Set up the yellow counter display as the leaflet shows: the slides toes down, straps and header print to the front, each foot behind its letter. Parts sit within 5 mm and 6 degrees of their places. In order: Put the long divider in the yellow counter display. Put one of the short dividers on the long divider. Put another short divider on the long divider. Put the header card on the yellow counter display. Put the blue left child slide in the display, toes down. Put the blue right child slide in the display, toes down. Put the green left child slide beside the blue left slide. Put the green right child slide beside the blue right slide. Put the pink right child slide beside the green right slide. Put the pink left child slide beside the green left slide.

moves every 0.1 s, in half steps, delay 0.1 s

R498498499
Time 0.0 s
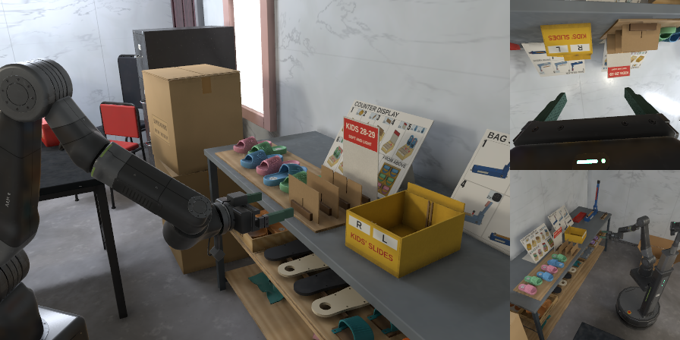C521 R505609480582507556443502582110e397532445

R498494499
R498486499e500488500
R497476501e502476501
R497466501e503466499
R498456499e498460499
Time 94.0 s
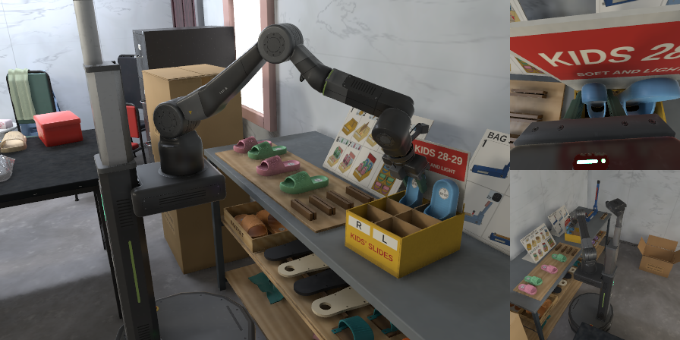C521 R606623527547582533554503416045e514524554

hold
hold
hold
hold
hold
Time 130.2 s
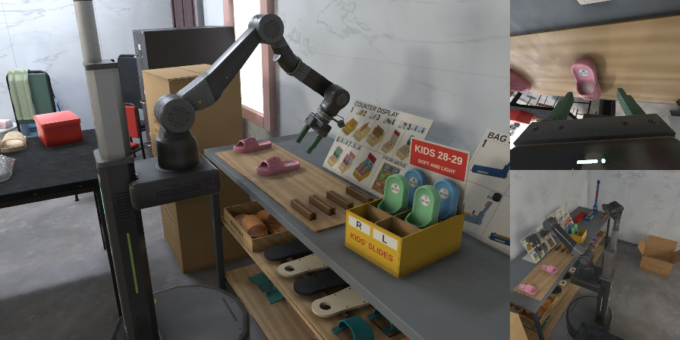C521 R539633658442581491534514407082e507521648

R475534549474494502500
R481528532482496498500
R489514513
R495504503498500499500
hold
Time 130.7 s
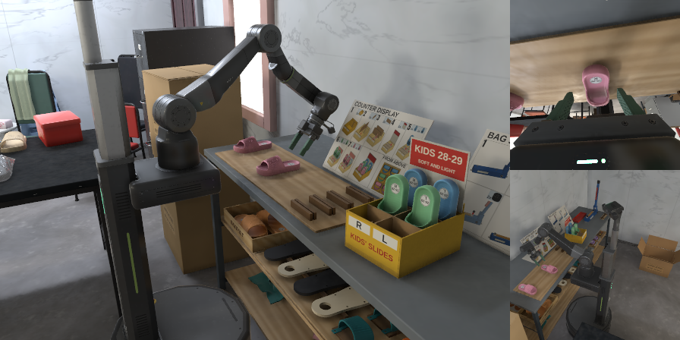C521 R535639666443579477537499407082e506527659

hold
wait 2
R499498496
hold
hold
R499498497
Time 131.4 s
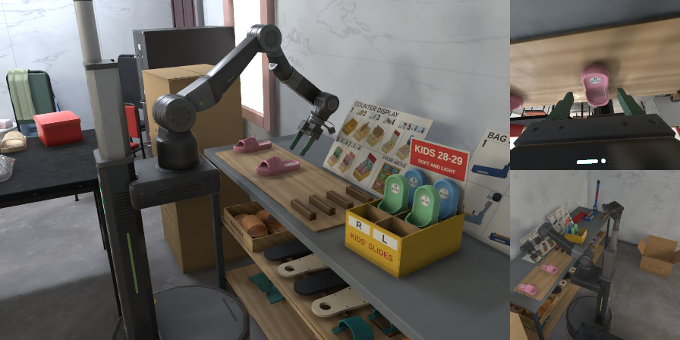C521 R535639665443579477537500407082e506527658

hold
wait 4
R482518492
R467536485
R463546484
R467548485500502500500
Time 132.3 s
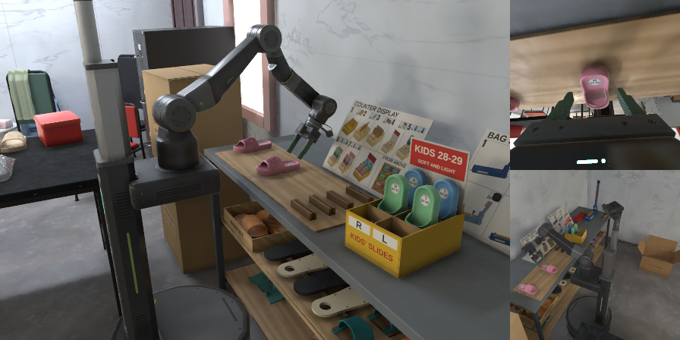C521 R531644663443579477537500407082e507528659

R477544488
R485536493
R491520497
hold
hold
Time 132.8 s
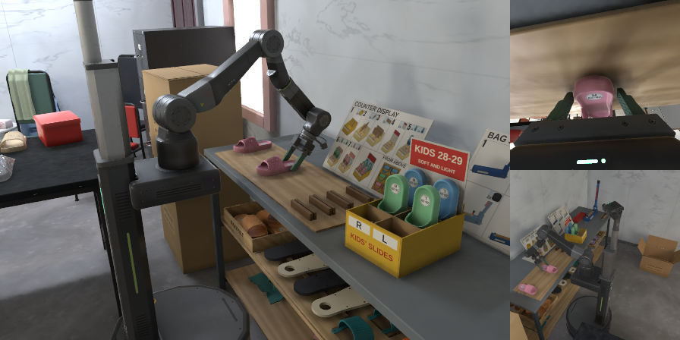C521 R526654661443579478536500407082e508532660

R499500497502500501460
R499500497502500501460
R498498499500500500460
hold
R500498500500500500465
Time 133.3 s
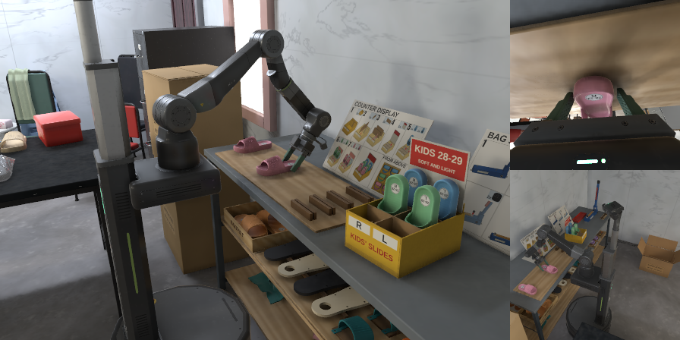C521 R526654661442579478536500407072e508532660

hold
hold
hold
hold
hold
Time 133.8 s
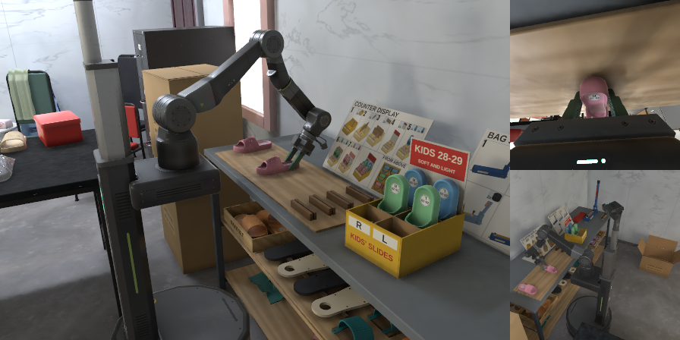C521 R527654661442579478536500407044e508532660

hold
hold
R499500497500500500495
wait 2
R498474499
R499448497501500498500
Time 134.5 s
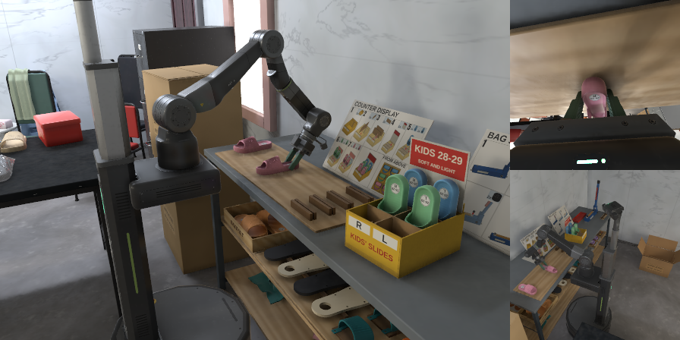C521 R526653661442578478536500407041e508532660

R503436486505500497500
R508434471511502499500
R518440447519504500500
R526448422527504496500
R528456410530506493500
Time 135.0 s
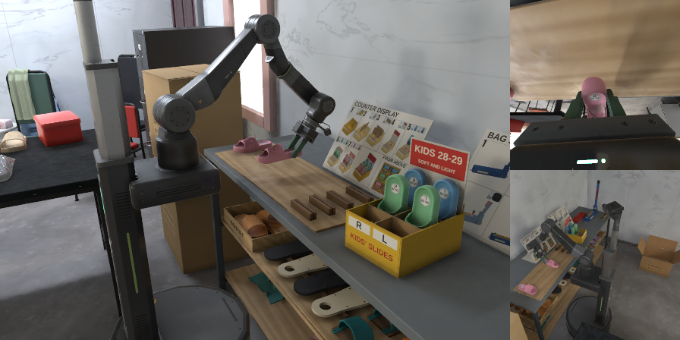C521 R531636650444582491534513407041e505516645

R523462406531506489500
R522466404530504487500
R520466403528504484500
R518468403525504481500
R518468403523504480500
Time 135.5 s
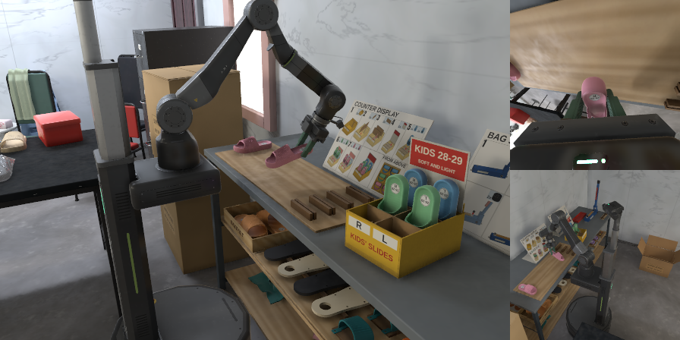C521 R536627626454587516533533411041e503506625

R518468403520504477500
R516466402518504477500
R516466402516502476500
R518466401513502473500
R520466401509502473500
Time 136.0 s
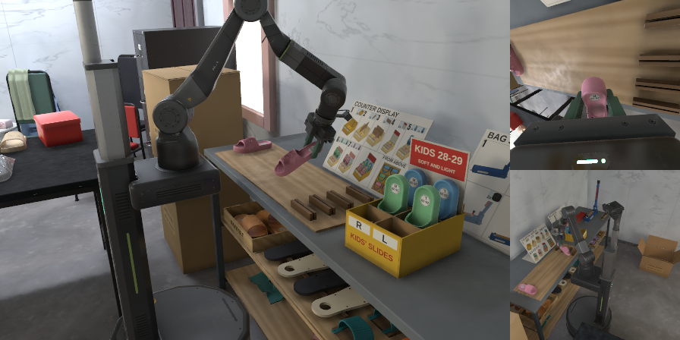C521 R542617596478591535539541418041e494497599

R518466401506502475500
R516466400506502475500
R515466399504502474500
R513466399502502475500
R511464398500502475500
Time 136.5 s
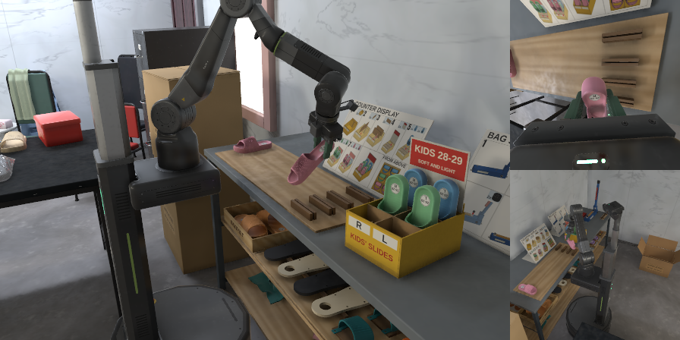C521 R547609570499592540547536419041e488495587

R507464397497502476500
R503464396495502477500
R499464396495502477500
R494464397493502477500
R490466398492502478500
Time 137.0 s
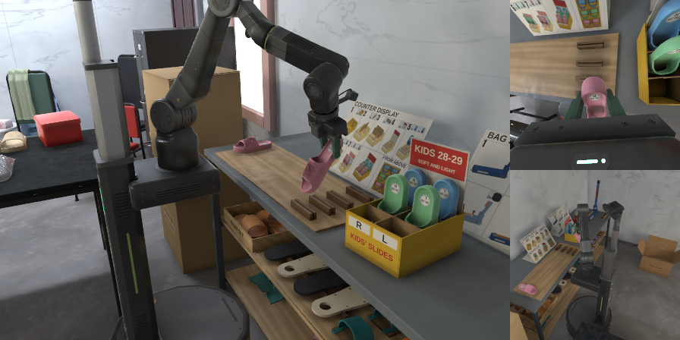C521 R548599538522590537553520417041e480494572

R485466398492502480500
R483466399489500482500
R481468405489500482500
R485478425490502486500
R490488448492502491500
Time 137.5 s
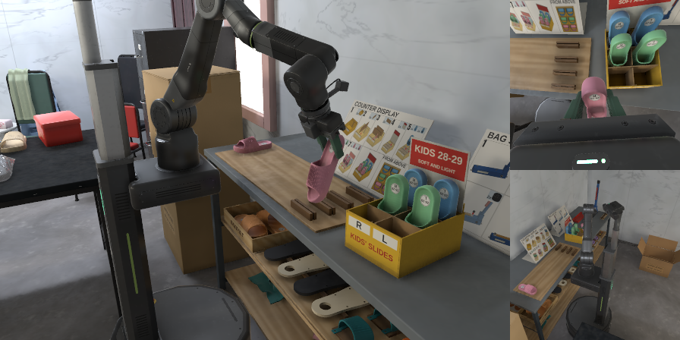C521 R545591513537588530554505416041e475495564

R494496475496500494500
R498498493
hold
hold
hold
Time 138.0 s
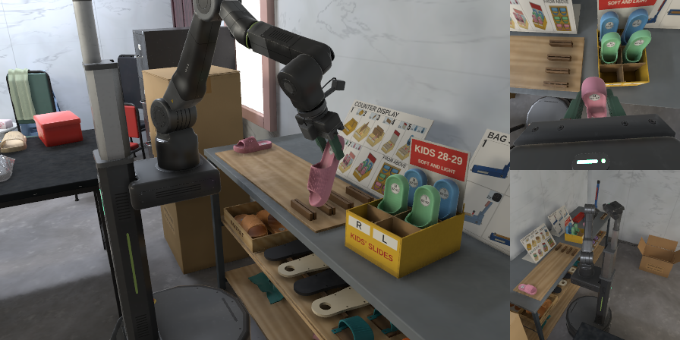C521 R544590508540588527554501416041e473496561

hold
R499500504
R498500506
hold
hold
R499498502
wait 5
R515498499504500493500
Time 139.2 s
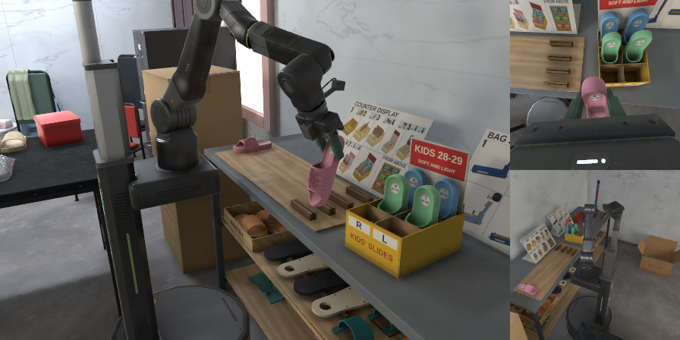C521 R544590509540588527554501416041e473496562

R535496495509500484500
R554496491514500477500
R565496490515500473500
R571496494516502472500
R573498501515502473500
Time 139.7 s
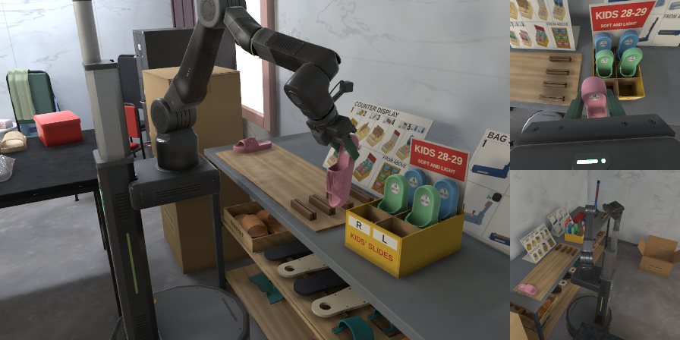C521 R555590507552578535554501416041e477502555

R570508513511500480500
R561522520506500487500
R539538517
R514548509
R503554503
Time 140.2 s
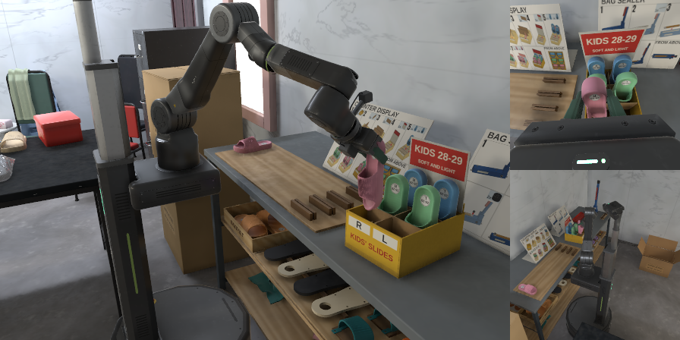C521 R572597509564565541554500416041e485512550

R499554502
R501556503
R501554503
R501552503502500501500
R501550503
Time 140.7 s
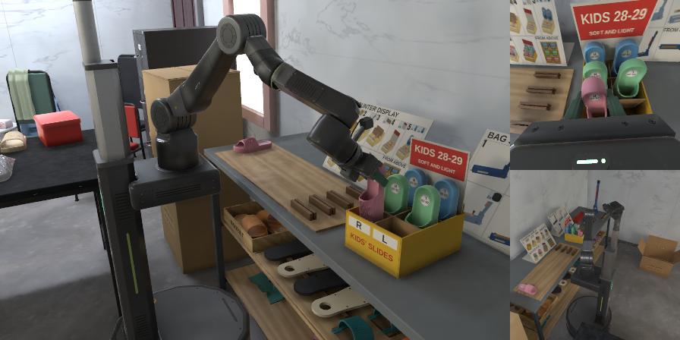C521 R573612509564565541554501416041e490520546

R504542501502500501500
R504536501502500501500
R502526501502500501500
R500518500
R500506500
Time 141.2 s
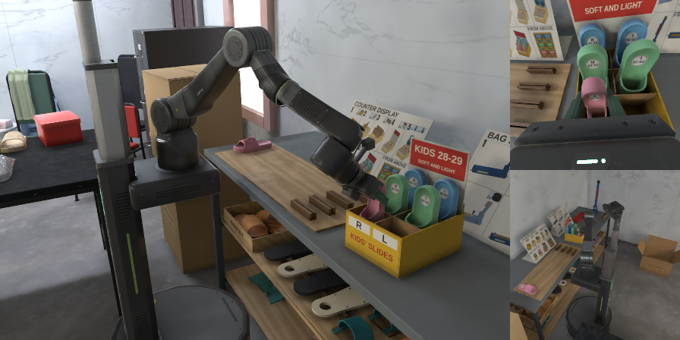C521 R574623509563565543554503416041e492526543

hold
hold
R499504502499500502536
hold
hold
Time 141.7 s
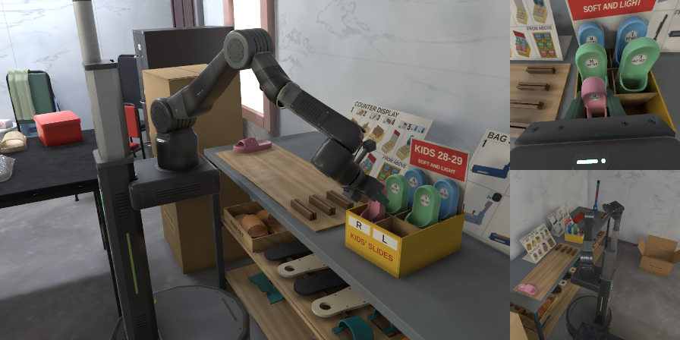C521 R575623509563565543554504416041e493526543

hold
hold
hold
hold
R497498501
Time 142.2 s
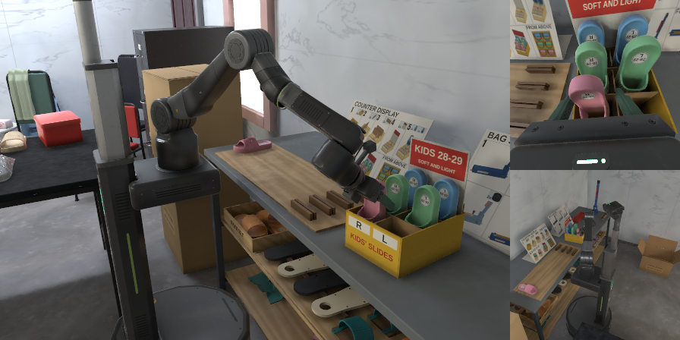C521 R575624509562565543554503416077e493526543

hold
hold
hold
hold
R490480499
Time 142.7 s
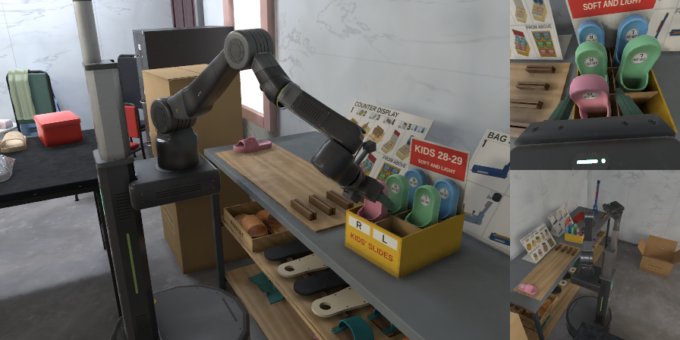C521 R574624509562565543554503416077e493526543

R481460494
R474440489
R474430489
R479424512503498503500
R485428546506496508500
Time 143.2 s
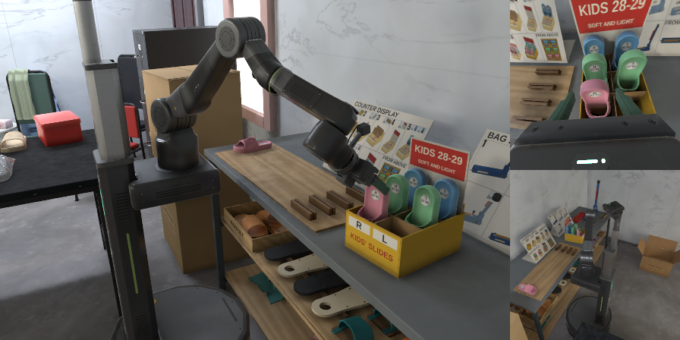C521 R569610507562565543554504416077e488519545

R490448581508494513500
R492472601509494516500
R490490611511494518500
R488500612511492518500
R486506611509492518500
